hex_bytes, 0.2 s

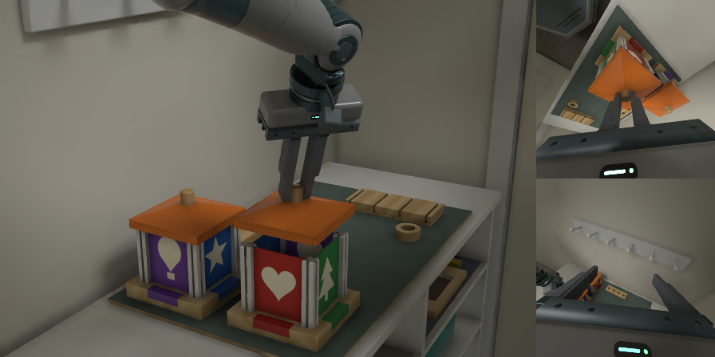R 234 -46 1242, -85 50 18, 20 0 98, 128. L 35 364 969, -12 91 39, -95 1 -31, 21. Camera 577, 0 34 94, 100 1 0

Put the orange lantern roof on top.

7FF80480480180080000084881984C8008007FFFFF
